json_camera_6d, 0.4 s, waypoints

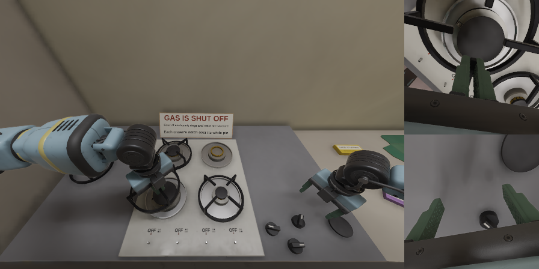R 394 233 476, 0 72 69, 42 63 -65, 85. L -139 174 445, 0 73 69, 72 -48 51, 7. Base. Head 0 44. Camera 552, 0 -72 -69
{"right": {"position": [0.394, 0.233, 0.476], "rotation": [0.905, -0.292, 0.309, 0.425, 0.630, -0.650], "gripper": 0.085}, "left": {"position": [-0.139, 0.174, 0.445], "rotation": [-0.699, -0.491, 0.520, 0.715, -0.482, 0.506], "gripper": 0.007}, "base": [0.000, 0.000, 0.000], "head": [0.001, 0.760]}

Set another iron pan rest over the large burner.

{"right": {"position": [0.468, 0.275, 0.439], "rotation": [0.886, -0.321, 0.335, 0.464, 0.612, -0.640], "gripper": 0.085}, "left": {"position": [-0.106, 0.184, 0.437], "rotation": [-0.712, -0.485, 0.507, 0.702, -0.494, 0.513], "gripper": 0.000}, "base": [0.000, 0.000, 0.000], "head": [0.001, 0.759]}
